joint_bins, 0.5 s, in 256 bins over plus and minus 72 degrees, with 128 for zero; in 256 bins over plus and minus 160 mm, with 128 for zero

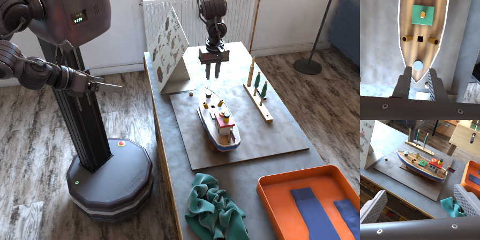R joints -15 64 27 133 -64 20 -136, 406 -177 402, 34 79 -52, 94 -21 28, 110. L joints 105 42 -121 90 -69 11 -84, 524 253 236, 0 -1 -100, -66 -75 0, 26. Torso joints 845. Base. Camera 1008 -626 945, -43 58 -69, 81 59 -1

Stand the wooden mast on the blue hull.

128 128 128 128 128 128 128 255 126 135 129 130 132 124 134 68 128 128 128 128
